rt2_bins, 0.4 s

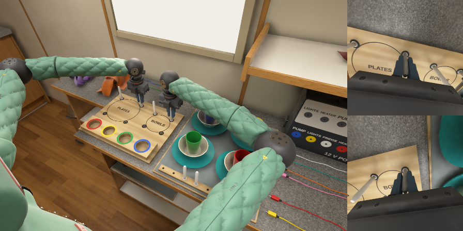R 776 60 56, 0 0 -100, 0 -100 0, 13. L 795 268 56, 0 0 -100, 0 -100 0, 11. Base. Camera 137 -334 765, 62 37 -69, 49 -87 -3

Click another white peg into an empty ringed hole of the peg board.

0 129 128 132 128 128 128 195 128 128 131 128 128 128 195 128 128 128
